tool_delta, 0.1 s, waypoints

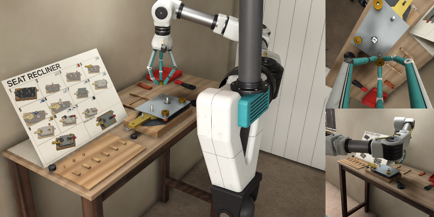R 1 586 1441, -1 100 4, -90 -3 44, 22, tips 0 -15 198, 13 9 198, -19 11 199. Base. Camera 708, 0 44 90, 100 -1 0

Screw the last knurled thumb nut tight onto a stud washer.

R501496538500500500485t499506498i481497494m528488489 B500500500
